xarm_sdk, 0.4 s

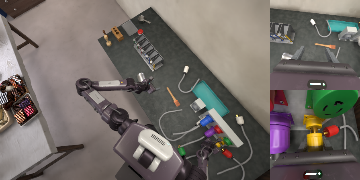R 359 -398 62, 36 -45 -81, -33 -88 35, 49. L 445 243 279, 62 -23 -75, -34 -94 0, 74. Base. Camera 124 14 1393, 16 29 -94, 61 -78 -13
right.set_servo_cartesian([359.1, -398.4, 61.7, 157.0, -27.8, -9.1])
right.set_gripper_position(376)
left.set_servo_cartesian([444.7, 243.3, 278.7, -179.9, -41.7, -20.1])
left.set_gripper_position(570)
base.move(0.0, 0.0, 0.0)

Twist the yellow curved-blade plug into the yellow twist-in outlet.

right.set_servo_cartesian([364.1, -399.9, 62.6, 157.0, -27.8, -9.1])
right.set_gripper_position(299)
left.set_servo_cartesian([444.4, 243.4, 278.8, -179.8, -41.7, -20.2])
base.move(0.1, 0.1, 0.0)
